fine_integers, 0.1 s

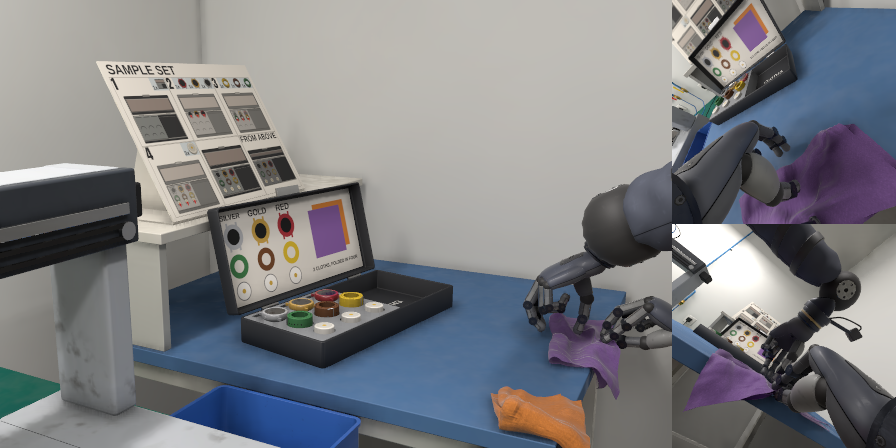R 478 -133 18, 84 26 -47, 45 13 88, 0, tips 12 40 125, 24 48 125, 4 51 127, -10 43 56, -22 42 51. L 554 -107 28, 0 0 -100, -92 -39 0, 43, tips 15 -17 125, 23 -76 126, 6 -75 126, -10 -40 66, -22 -39 60. Base. Camera 27 961 432, 69 -70 -20, -71 -70 0
47755,-13345,1778,13517,18246,10993,0,1231,3961,12510,2387,4757,12485,410,5144,12668,-1011,4319,5584,-2186,4171,5098,55418,-10720,2787,-26165,17342,-21,4343,1477,-1714,12476,2339,-7585,12567,627,-7529,12555,-994,-4028,6630,-2156,-3880,5973,0,0,0

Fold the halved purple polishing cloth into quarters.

47756,-13335,1782,13518,18244,10993,0,1738,6120,11747,2077,3906,12137,487,4049,12124,-1027,4349,5567,-2133,4128,5137,55002,-10865,2773,-26173,17328,-2,4354,1478,-1707,12471,2336,-7599,12565,623,-7543,12552,-999,-4027,6666,-2136,-3882,5985,3,-1,0
